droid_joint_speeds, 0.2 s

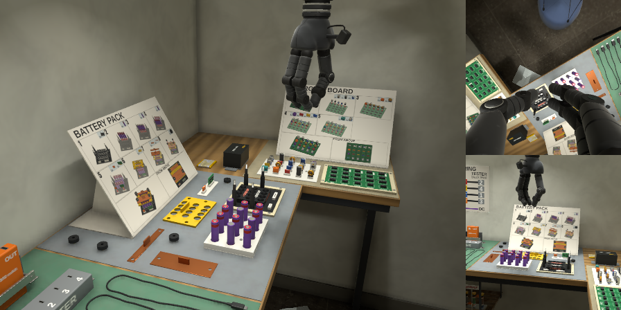R joints 130 28 -123 99 -73 32 66, 783 -160 1144, 0 0 -100, 0 100 0, 18, tips 0 -21 177, 15 19 178, -15 19 178. Torso joints 664. Base. Camera 232 494 1320, 74 -58 -35, -61 -79 1

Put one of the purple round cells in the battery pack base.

[0.00, 0.00, 0.00, 0.00, 0.00, 0.00, 0.00, 0.88, 0.000, 0.000, 0.000, 0.000, 0.000, 0.000, 0.000, 0.000, 0.000, 0.000, 0.098, -0.243, 0.45]
